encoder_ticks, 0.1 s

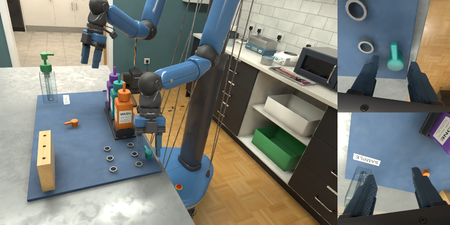R joints -20 15 103 0 -103 0, 536 -50 194, 24 9 -97, -34 94 0, 58. L joints 15 8 82 -16 -78 55, 499 391 34, 13 32 -94, -93 37 0, 48. Torso joints 832. Base. Camera 830 881 532, -54 -68 -50, -82 57 12
1821,2217,3218,2051,880,2049,58,2218,2138,2979,1861,1162,2676,48,832,0,0,2048

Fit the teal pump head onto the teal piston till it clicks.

1821,2217,3218,2051,880,2049,58,2218,2138,2980,1861,1162,2676,14,832,0,0,2048
